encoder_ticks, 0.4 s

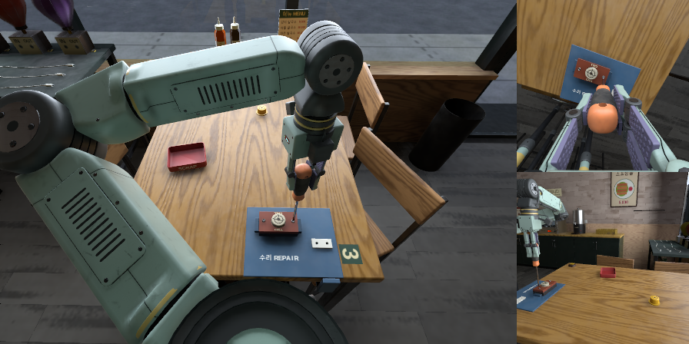R joints -54 104 67 130 64 98 -99, 540 -87 210, 0 0 -100, 31 -95 0, 31. Torso joints 602. Base. Head 0 50. Camera 233 0 597, 64 0 -77, 0 -100 0
1437,3232,2806,3533,2773,3159,917,31,602,0,0,2048,2048,2616

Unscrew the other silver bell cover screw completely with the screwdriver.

1447,3220,2802,3532,2782,3170,1522,22,602,0,0,2048,2048,2616
